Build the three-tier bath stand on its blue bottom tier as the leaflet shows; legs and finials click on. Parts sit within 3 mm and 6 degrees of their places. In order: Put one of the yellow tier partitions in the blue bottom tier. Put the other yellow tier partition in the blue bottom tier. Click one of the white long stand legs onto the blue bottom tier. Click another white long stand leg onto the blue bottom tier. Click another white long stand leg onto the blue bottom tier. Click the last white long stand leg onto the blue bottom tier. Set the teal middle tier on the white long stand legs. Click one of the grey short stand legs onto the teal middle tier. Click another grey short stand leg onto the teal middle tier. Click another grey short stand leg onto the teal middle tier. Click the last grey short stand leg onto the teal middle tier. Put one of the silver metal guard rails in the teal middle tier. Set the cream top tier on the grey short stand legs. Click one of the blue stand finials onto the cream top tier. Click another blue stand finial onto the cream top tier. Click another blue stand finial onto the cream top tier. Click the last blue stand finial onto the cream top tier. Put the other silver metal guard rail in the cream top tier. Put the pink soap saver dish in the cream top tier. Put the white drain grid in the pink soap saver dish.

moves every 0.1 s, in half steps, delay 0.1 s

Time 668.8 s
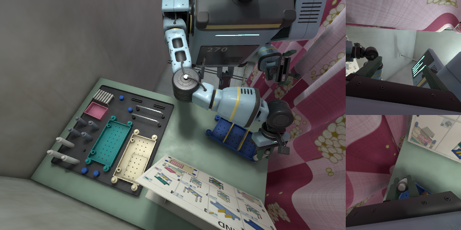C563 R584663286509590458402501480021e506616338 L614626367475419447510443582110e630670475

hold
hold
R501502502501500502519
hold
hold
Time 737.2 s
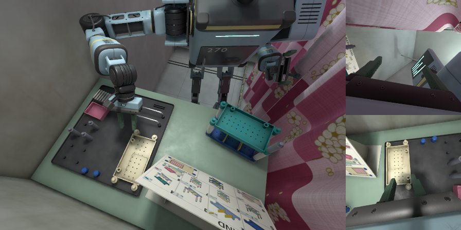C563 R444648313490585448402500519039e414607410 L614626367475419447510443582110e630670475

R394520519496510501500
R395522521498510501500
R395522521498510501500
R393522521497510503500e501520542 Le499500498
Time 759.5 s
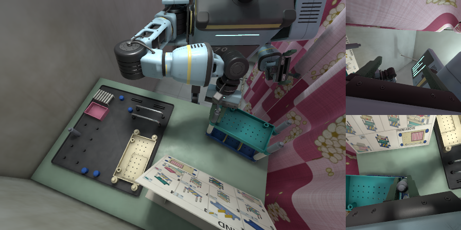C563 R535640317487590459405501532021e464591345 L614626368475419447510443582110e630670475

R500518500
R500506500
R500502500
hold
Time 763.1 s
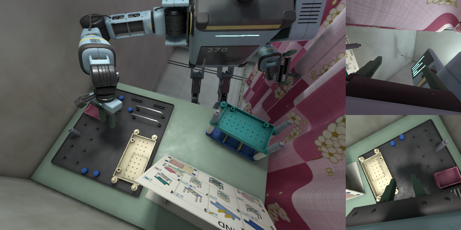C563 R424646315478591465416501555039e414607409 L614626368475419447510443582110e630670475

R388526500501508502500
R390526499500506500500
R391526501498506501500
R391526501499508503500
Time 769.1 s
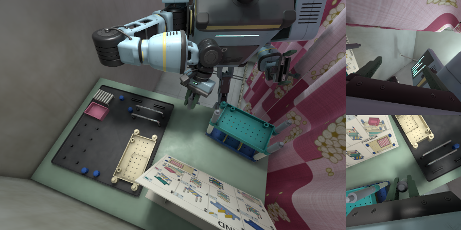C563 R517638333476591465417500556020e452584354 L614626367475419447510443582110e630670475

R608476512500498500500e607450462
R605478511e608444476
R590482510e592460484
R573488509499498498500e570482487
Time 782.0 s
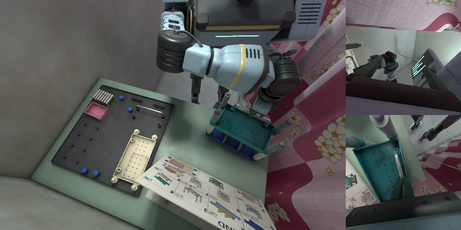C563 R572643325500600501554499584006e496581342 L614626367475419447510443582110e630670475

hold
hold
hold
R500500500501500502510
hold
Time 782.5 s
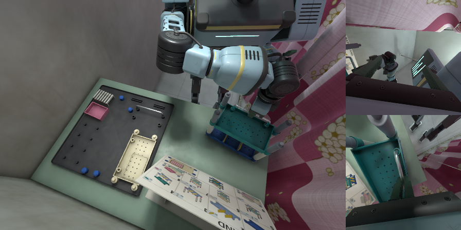C563 R572644325500600501554499584012e497581341 L614626368475419447510443582110e630670475

hold
hold
R500494500
R500486500
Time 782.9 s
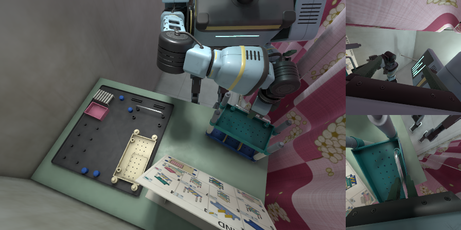C563 R572643325499600501554499584016e497581342 L614626367475419447510443582110e630670475

R497474499
R491458497503500501500
R468452492504502507500
R432456485510502516500
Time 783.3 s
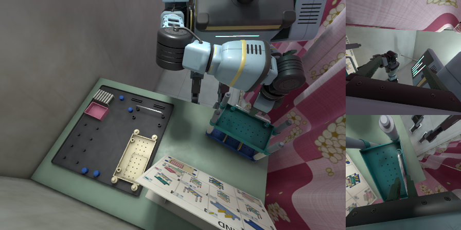C563 R569635324497600503555499584016e495578343 L614626368475419447510443582110e630670475

R413464479513500521500e471484508
R411472479514500523500e475484508
R427478483511500520500
R445486487509500514500
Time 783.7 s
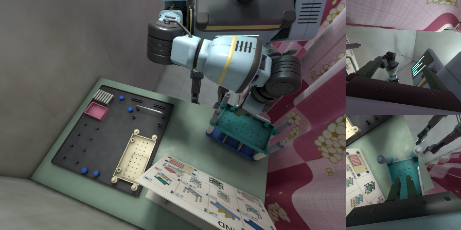C563 R551629319482598512555500584016e489575344 L614626367475419447510443582110e630670475

R466490493505500509500
R484496497
R496498499501500502500
R500500500
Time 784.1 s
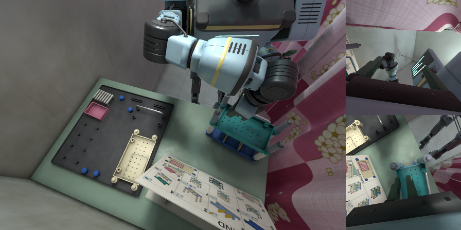C563 R546627318479597514555500584016e488575345 L614626367475419447510443582110e630670475

hold
hold
B500500501
B499499511
B498498528
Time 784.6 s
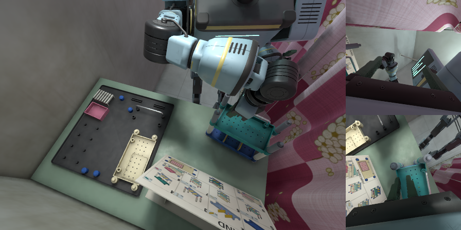C563 R547627318478597514554500584016e489575344 L614626368475419447510443582110e629670476

B496497545
B495496556
B495496557
B496497549
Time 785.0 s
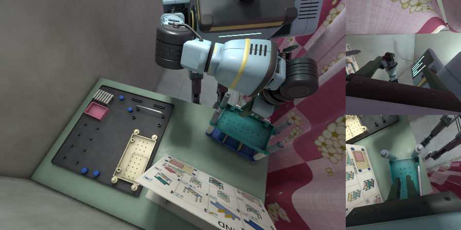C563 R562627320477597511542500591016e502575336 L621626378483419444498443582110e620670488

B498498534
B499499515
hold
hold
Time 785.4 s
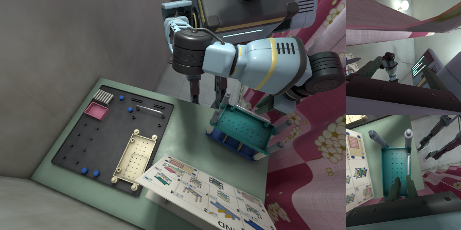C563 R570627321476597509534500594016e508575333 L625626384488419443491443582110e616670492

hold
hold
R487498498
R470496498
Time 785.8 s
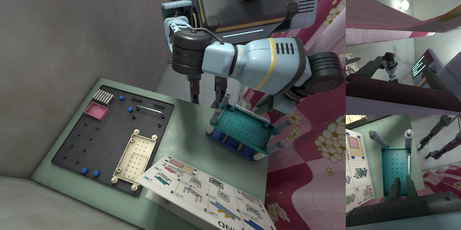C563 R570627321476597509534500594016e507575333 L625626384488419443492443582110e616670492

R451492498
R435490496
R416486495
R400486492502498499500
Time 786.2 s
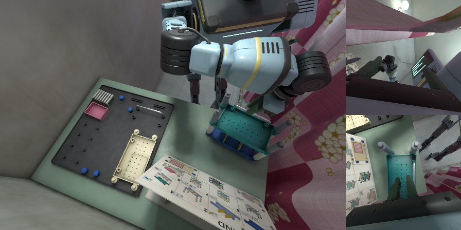C563 R558626320476597509534500594016e493574334 L625626384488419443492443582110e616670492

R394486492
R394490492e406502521
R396502493e411508524
R399520494501498502500e415516524
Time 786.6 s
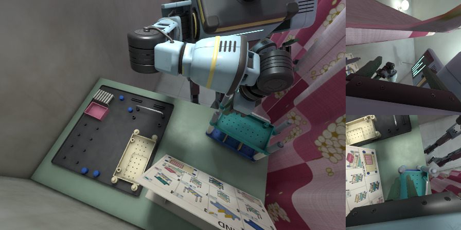C563 R535623318476597509534500594016e472575338 L625626384488419443492443582110e616670492

R405540494
R410556495
R411564494
R413564493
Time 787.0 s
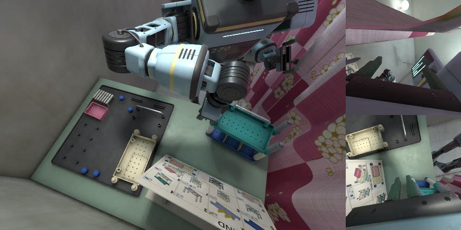C563 R515633316476597508533500594016e454583343 L625626384488419443492443582110e616670492

R414564495500498500500
R414564495
R413562493e446534539
R413564493
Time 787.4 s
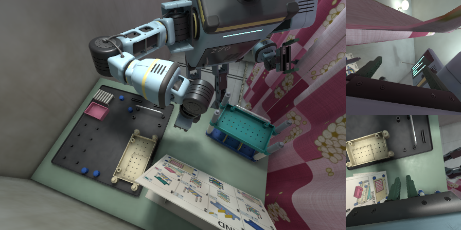C563 R496647315476597508532500595016e441592351 L625626384488419443492443582110e616670492

R414562495500498500500
R414564495
R413562493
R416562495
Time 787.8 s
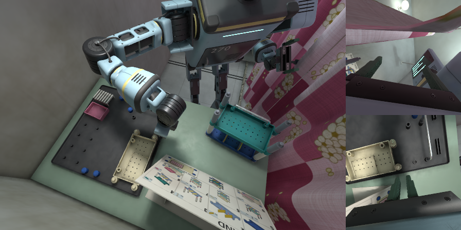C563 R477660313476597508532500595016e431600361 L625626384488419443492443582110e616670492

R429554496501498502500
R444544498
R463532498
R478522499
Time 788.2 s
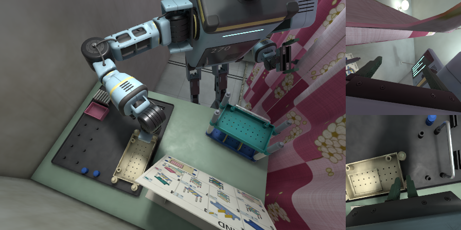C563 R463671312476597509531499595016e427605366 L625626384488419443492443582110e616670492

R491512499498500501500
R497504499
hold
R500500500
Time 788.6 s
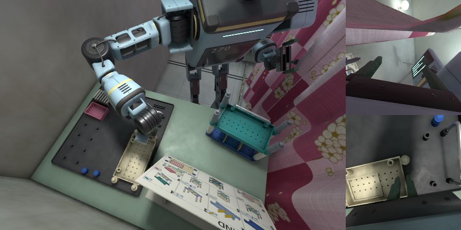C563 R461674312475597508531500595016e427605367 L625626384488419443492443582110e616670492

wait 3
R498506501
R497514503500502500500
R497524503
R498528501
R498522501
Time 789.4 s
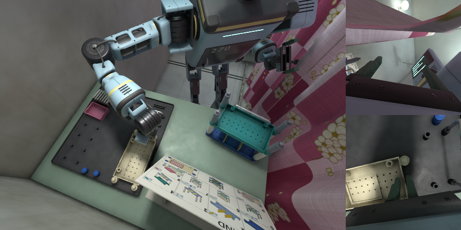C563 R460677312476597508532500595016e427606366 L625626384488419443492443582110e616670492

R500514500
R500508500
hold
hold
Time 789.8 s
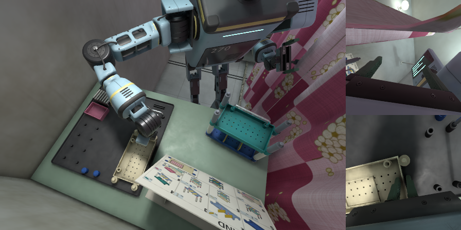C563 R460680312476597508532500595016e427607366 L625626384488419443492443582110e616670492

hold
R500500500500500500484
hold
hold
hold
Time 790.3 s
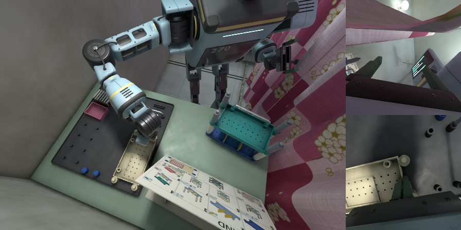C563 R460680312476597508532500595002e427607366 L625626384488419443492443582110e616670492

hold
hold
R501486502
R503470503502502499500e496486506
R511452509500510500500
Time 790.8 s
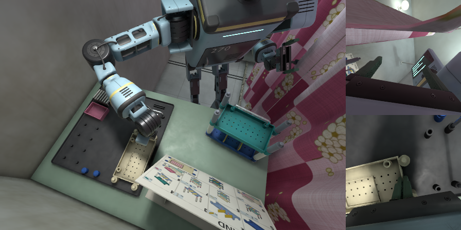C563 R460677312476597509532499595002e427606367 L625626384488419443492443582110e616670492

R522442520498516501500
R534438533498526501500
R546438542500534500500
R554438541500538500500
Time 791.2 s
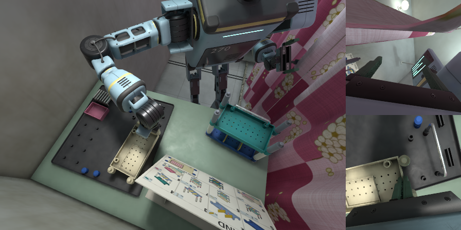C563 R467664319478597513549500587002e426603368 L625626384488419443492443582110e616670492

R561438536500538500500
R565438531500538500500
R568438526501538502500e523466473
R572438520501540502500
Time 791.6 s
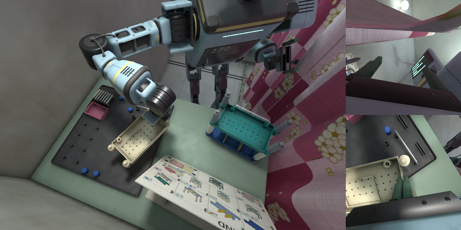C563 R480651326482597519572500569002e429598364 L625626384488419443492443582110e616670492

R577438514498540501500
R581438509500538500500
R584436505500538500500
R588438498501538502500e553452457
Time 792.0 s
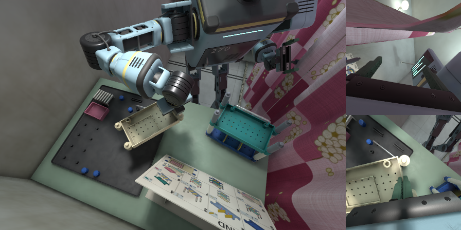C563 R497638329488597523589500545002e437590356 L625626384488419443492443582110e616670492

R590438493499538503500e560446459
R595438487498538501500e565448461
R596442484500538500500e570450464
R599454479500536500500e576456464
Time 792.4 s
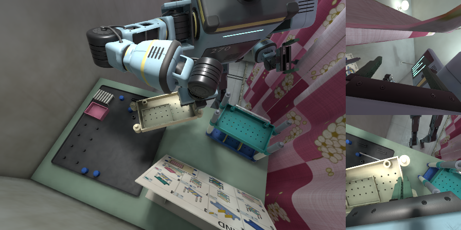C563 R518625327495596526598500518002e451579347 L625626384488419443492443582110e616670492

R603466474498536501500e581464464
R607482468498536501500e587472464
R609492465498536501500e590478467
R607496462501536502500e593484471
